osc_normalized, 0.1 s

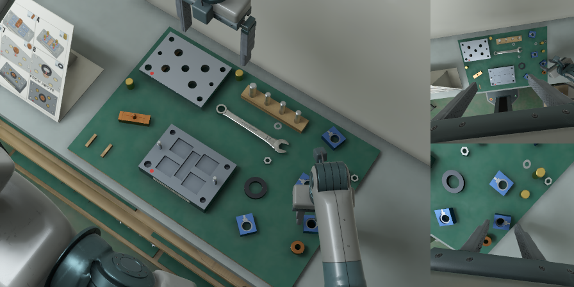R 515 -400 64, -1 1 -100, 52 -86 -1, 64. L 580 -85 479, 0 0 -100, 0 -100 0, 128. Base. Camera -10 -527 1658, 32 25 -92, 57 -82 -3

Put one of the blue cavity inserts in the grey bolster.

[0.001, 0.000, -0.051, 0.000, 0.000, 0.000, 0.01, 0.000, 0.000, 0.000, 0.000, 0.000, 0.000, -1.00, 0.000, 0.000, 0.000]
